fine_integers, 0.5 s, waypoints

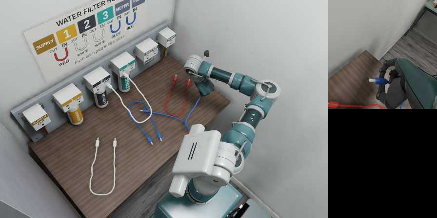R 384 -513 920, 28 -21 -94, -94 -27 -22, 1, tips 17 34 106, 25 56 108, 7 44 65, -10 41 58, -21 39 53. Base. Camera 29 258 1916, 34 -45 -83, -71 -70 9
38416,-51311,92024,-24339,18963,-5544,122,1697,3404,10577,2490,5649,10775,650,4403,6504,-969,4072,5769,-2112,3936,5263,0,0,0

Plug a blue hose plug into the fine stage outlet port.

40437,-53002,100941,-25399,11199,-5691,0,1941,4220,10174,2058,4836,10286,651,4505,6209,-1062,4246,5588,-2140,4128,5078,7,2,-1
